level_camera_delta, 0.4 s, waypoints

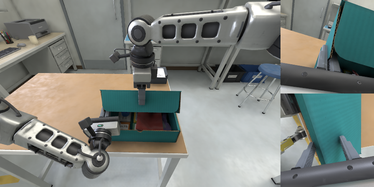R 6 278 322, 0 100 0, 2 0 100, 58. L -131 342 334, -5 -6 100, 100 -7 4, 2. Base. Head 0 40. Camera 474, 0 64 77, 100 0 0

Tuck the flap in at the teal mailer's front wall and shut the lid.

R500503498499500500496 L500499501499499500510 B500500500 E499500
